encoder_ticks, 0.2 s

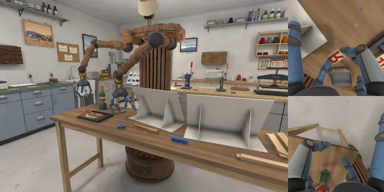R joints 91 100 -134 114 81 -46 -126, 392 -610 907, 0 1 -100, -86 51 0, 58, tips 0 -39 179, 147 0 157, 0 39 179, -146 0 157. L joints 11 89 -126 106 79 -61 -84, 511 -23 875, -2 10 -100, 100 -4 -2, 47, tips 0 33 179, 132 0 168, 0 -34 179, -131 0 168. Torso joints 455. Base. Camera 1493 707 1236, -87 -46 -20, -47 88 0
3083,3189,525,3350,2965,1529,613,58,0,-39,179,147,0,157,0,39,179,-146,0,157,2170,3058,611,3249,2950,1356,1091,47,0,33,179,132,0,168,0,-34,179,-131,0,168,455,0,0,2048

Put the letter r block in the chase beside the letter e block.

3083,3189,525,3349,2965,1529,614,58,0,-39,179,147,0,157,0,39,179,-147,0,157,2171,3056,651,3223,3001,1326,1242,32,0,30,178,132,0,169,0,-29,177,-132,0,168,455,0,0,2048
